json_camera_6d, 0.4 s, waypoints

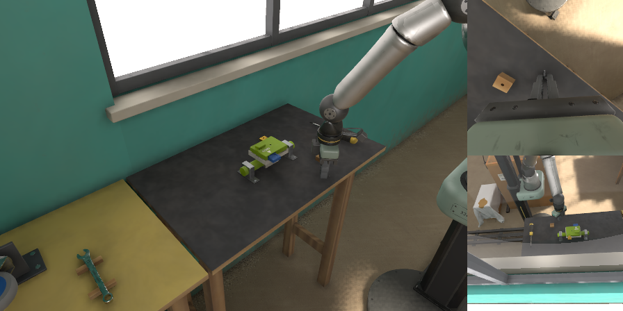R 278 54 1011, 4 81 58, -14 58 -80, 8. Camera 1513, -3 -81 -58
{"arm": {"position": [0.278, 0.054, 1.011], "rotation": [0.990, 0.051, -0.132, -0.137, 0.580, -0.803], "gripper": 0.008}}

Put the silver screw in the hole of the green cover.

{"arm": {"position": [0.276, 0.042, 1.003], "rotation": [0.992, 0.065, -0.111, -0.128, 0.582, -0.803], "gripper": 0.000}}
